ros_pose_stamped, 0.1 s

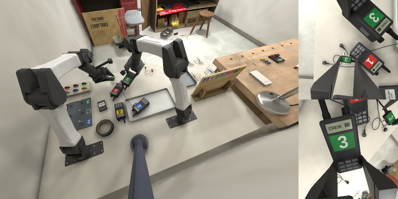R 453 -74 899, 25 16 -95, 64 72 29, 59. L 470 57 903, 10 -44 -89, -97 17 -19, 35. Camera -95 -22 1430, 49 -17 -85, -33 -94 0
right_pose: {position: {x: 0.4530, y: -0.0738, z: 0.8995}, orientation: {x: 0.356, y: 0.922, z: 0.123, w: 0.087}}
right_gripper: {position: 0.0592}
left_pose: {position: {x: 0.4696, y: 0.0566, z: 0.9026}, orientation: {x: 0.610, y: -0.757, z: 0.210, w: 0.104}}
left_gripper: {position: 0.0353}

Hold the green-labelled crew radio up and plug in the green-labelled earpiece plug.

right_pose: {position: {x: 0.4370, y: -0.0536, z: 0.9092}, orientation: {x: 0.297, y: 0.941, z: 0.137, w: 0.089}}
right_gripper: {position: 0.0491}
left_pose: {position: {x: 0.4316, y: 0.0739, z: 0.9181}, orientation: {x: 0.609, y: -0.766, z: 0.185, w: 0.097}}
left_gripper: {position: 0.0253}
